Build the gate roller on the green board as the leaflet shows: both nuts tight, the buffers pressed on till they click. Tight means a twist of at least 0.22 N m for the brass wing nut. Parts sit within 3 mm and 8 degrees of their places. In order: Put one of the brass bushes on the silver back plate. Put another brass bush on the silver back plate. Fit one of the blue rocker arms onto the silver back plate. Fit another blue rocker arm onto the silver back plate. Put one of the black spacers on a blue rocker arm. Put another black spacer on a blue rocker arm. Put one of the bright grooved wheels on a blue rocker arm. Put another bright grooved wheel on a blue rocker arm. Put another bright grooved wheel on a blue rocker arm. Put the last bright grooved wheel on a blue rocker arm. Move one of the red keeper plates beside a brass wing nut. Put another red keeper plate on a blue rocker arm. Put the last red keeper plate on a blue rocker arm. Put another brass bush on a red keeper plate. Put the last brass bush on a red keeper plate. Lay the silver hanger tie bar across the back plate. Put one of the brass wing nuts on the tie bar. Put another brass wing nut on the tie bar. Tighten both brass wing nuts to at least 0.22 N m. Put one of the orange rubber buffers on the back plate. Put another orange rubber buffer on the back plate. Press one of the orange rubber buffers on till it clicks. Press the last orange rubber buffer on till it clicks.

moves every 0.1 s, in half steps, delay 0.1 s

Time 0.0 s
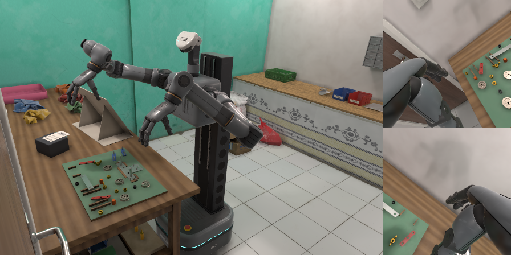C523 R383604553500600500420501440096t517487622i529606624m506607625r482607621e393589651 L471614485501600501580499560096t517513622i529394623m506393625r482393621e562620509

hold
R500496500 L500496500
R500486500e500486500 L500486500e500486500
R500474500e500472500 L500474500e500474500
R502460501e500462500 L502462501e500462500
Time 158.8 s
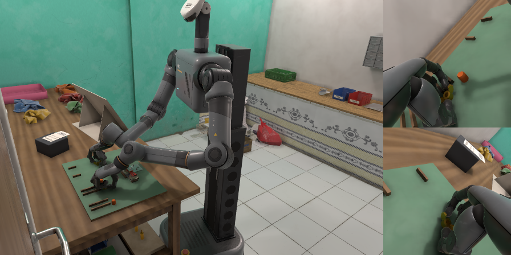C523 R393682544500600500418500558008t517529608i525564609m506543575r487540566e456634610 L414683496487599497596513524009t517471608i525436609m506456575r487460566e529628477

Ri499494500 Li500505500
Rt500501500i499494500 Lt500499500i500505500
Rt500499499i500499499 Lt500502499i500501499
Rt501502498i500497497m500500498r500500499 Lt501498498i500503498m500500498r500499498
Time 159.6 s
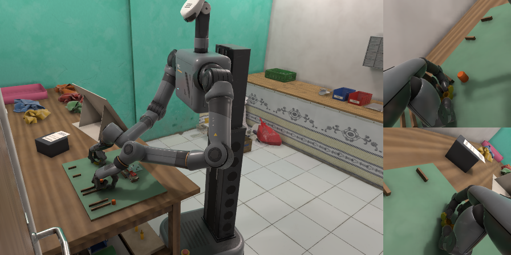C523 R393682544500600500418500558003t517531607i525557608m506544572r487540564e456634610 L414683496487599497596513524003t517469607i525443608m506456572r487460564e529628477

Rm500500497 Lm500500497r500500497
Rm500500497r500500497 Lt501492497i499507497m500500497r500500497
Rm500500497 Lm500500497
R502496501m500500497r500501497 Lt502492497m500500497r500499497
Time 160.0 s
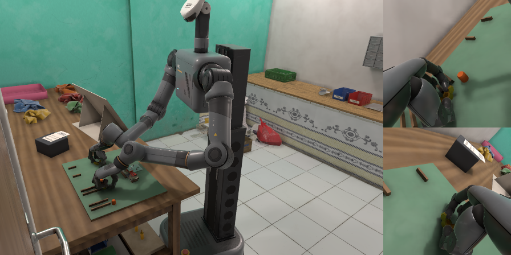C523 R393682544500600500418500558002t516532607i525557609m506544569r487540561e456634610 L414683496487599497596513524003t517468607i525443609m506456568r487460560e529628477

R507484499500490500500
R512474498500478500500m500500497r500501498 Lm500499498
R517472496500460500500 Lm500499498r500499499
R520478498500444500500e492504564
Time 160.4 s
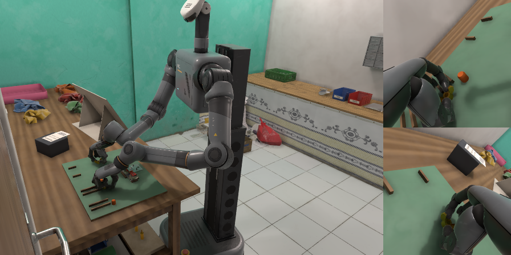C523 R394679544500600500414500551002t516532607i525557609m506544565r487541558e456635612 L414683496487599497596513524003t517468607i525443609m506456565r487459557e529628477

R525482498500438500500i499492496m500501499r500502499e490500572
R526484496500436500500e491496570
R527484494498436499500e492490568
R528484495498436499500e489486565
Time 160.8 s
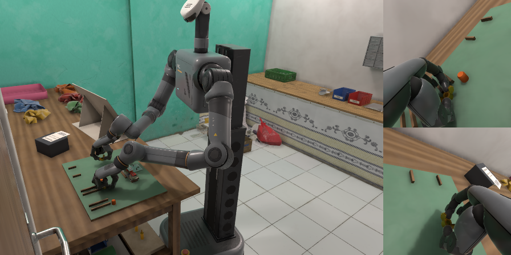C523 R399675543500600500400500510003t516532607i525557609m506545563r486543556e454635626 L414683496487599497596513524003t517468607i525443609m506455563r487458557e529628477

R528486497498438499500e485482563
R528488497498438499500
R526486496498436499500
R526486496500436500500
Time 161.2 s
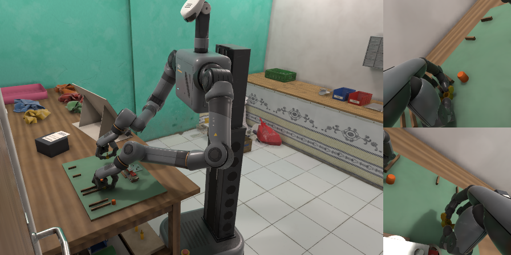C523 R405672542500600499407500464003t516532607i525557609m506545563r486543556e451631639 L414683496487599497596513524003t517468607i525443609m506455563r487458557e529628477

R526486496500438500500
R527486494498436499500
R527486494498436499500e460452537
R526486496498438499500
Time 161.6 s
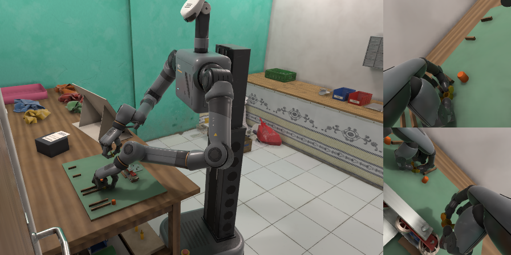C523 R412669542500600499434500425003t516532607i525557609m506545563r486543556e446625649 L414683496487599497596513524003t517468607i525443609m506455563r487458557e529628477

R526488496498438499500
R527490494498438499500
R527494494501444498500
R522498494501454498500
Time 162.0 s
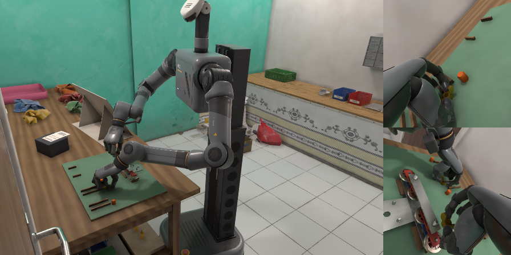C523 R418667541500600498475499403003t516532607i525557609m506545563r486543556e436614654 L414683496487599497596513524003t517468607i525443609m506455563r487458557e529628477

R512498497499472497500
hold
R500500500500498500500
R500500500500500500500
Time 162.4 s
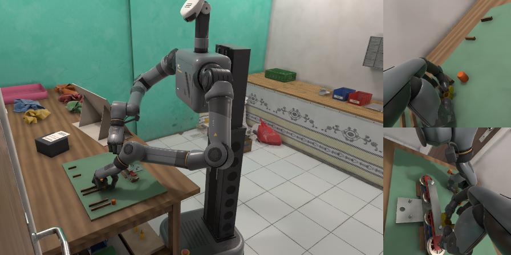C523 R421666540501600498498498400003t516532607i525557609m506545563r486543556e432609653 L414683496487599497596513524003t517468607i525443609m506455563r487458557e529628477

hold
R500502500494500499500
R499504502490500498500
R499506502
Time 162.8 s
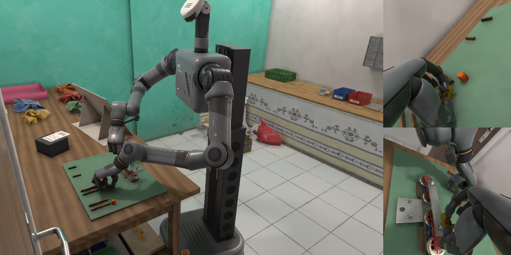C523 R421667540501600497498497400003t516532607i525557609m506545563r486543556e432609654 L414683496487599497596513524003t517468607i525443609m506455563r487458557e529628477

R497506501
R500506500
R501506498
R500506500
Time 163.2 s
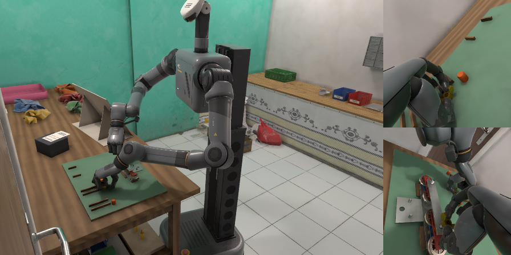C523 R421668540502600494498494400003t516532607i525557609m506545563r486543556e433609655 L414683496487599497596513524003t517468607i525443609m506455563r487458557e529628477

R500504500
R500504500
R500506500
hold
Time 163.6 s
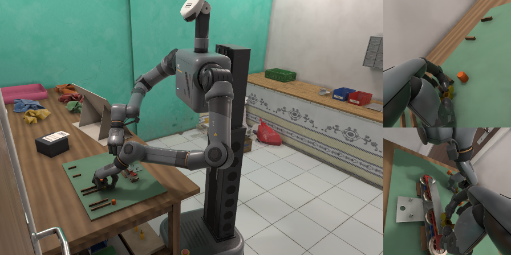C523 R421669540502600494498494400003t516532607i525557609m506545563r486543556e433610654 L414683496487599497596513524003t517468607i525443609m506455563r487458557e529628477

hold
R500498500
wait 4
Rt502507498i499492495
hold
hold
Rt501503499i499496497 L505478504500496500500
Rt500500499i500499500 L513456510500492500500
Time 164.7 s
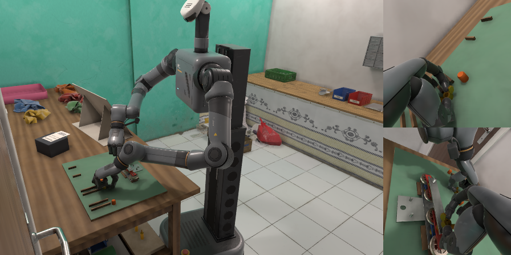C523 R421670540502600494498494400003t516532607i525557609m506545563r486543556e433610654 L414683496487599497596513524003t517468607i525443609m506455563r487458557e529628477

Rt500499500i500501500 L524450521500480500500
R500496500t500499500i500502500 L534456532500470500500
R500484504500504500500t500498500i500503500 L542464540500464500500
R500472509502510501500t500497500i500503500 L545470541498462499500
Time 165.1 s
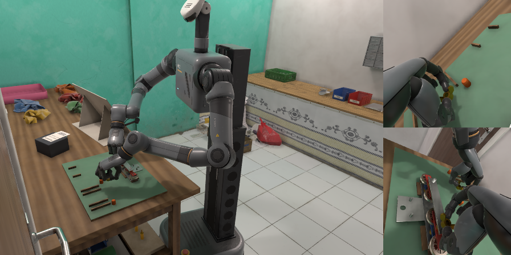C523 R421669540502600494498494400005t516530608i525558609m506545563r486543556e433610654 L419673500488599496592513537003t517468607i525443609m506455563r487458557e532630480

R501468518504518502500t501496500i501506500m500499504r500498504 L549474543498460499500e509528550
R500470524504524500500t501499500m500500506r500499505 L551476544500460500500
R502474529504528500500m500501507r500499505 L548478545500462500500
R502478531506528501500m500500506r500499505 L546480544498464499500
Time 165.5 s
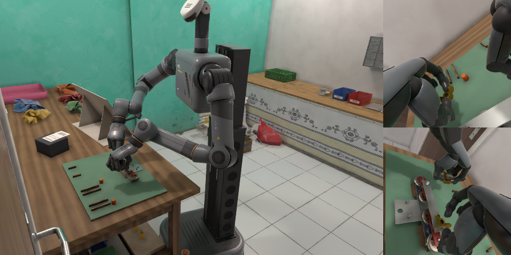C523 R421663544501600496485496401011t517526607i525564609m506544567r487542559e435610658 L429667509489599492578514561003t517468607i525443609m506455563r487458557e535636491

R502488531506524501500m500499505r500499505 L540496537498470499500
R502498525504520500500m500499504r500499504 L531512529500478500500
R501502513503512499500 L517514516500488500500
R500500504
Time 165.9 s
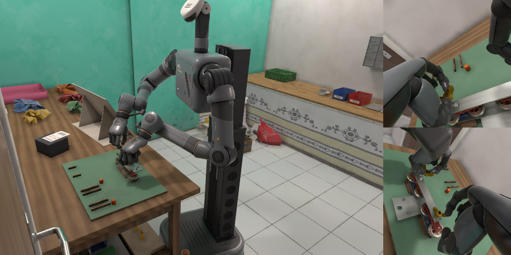C523 R421660550501600499467500405010t517527607i526565609m506544574r487541565e440611663 L437666516491599489563514577003t517468607i525443609m506455563r487458557e536639501

R500500500r500500501
hold
hold
Li499508496r500499500
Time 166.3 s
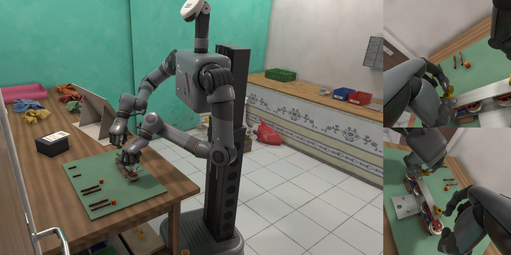C523 R421660551501600500466500406010t517527607i526565609m506544575r487541567e440611663 L438667517491599489561514578003t517468607i525443609m506455563r487458557e537639502

hold
R500502500
hold
R502500501
hold
